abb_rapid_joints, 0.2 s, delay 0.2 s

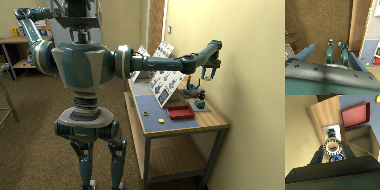R joints 73 97 -62 60 -94 101 -49, 258 -730 260, 0 0 -100, -21 98 0, 55. L joints 138 40 -108 104 -52 97 -120, 382 167 420, 0 0 -100, 0 -100 0, 110. Torso joints 424. Base. Camera -787 -363 684, 87 5 -50, 8 -100 3
T_ROB_R: MoveAbsJ [73.3,97.1,-62.2,60.4,-93.6,100.9,-48.9], vmax, fine, tool0;
T_ROB_R: g_MoveTo 55.4;
T_ROB_L: MoveAbsJ [138.4,40.3,-107.7,103.7,-51.8,96.6,-120.1], vmax, fine, tool0;
T_ROB_L: g_MoveTo 110.0;
Set_torso [423.8];
Set_base [0.0,0.0,0.0];

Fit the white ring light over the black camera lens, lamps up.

T_ROB_R: MoveAbsJ [67.4,97.5,-73.2,59.0,-84.4,86.4,-53.3], vmax, fine, tool0;
T_ROB_R: g_MoveTo 48.7;
T_ROB_L: MoveAbsJ [138.4,40.4,-107.7,103.8,-51.8,96.6,-120.1], vmax, fine, tool0;
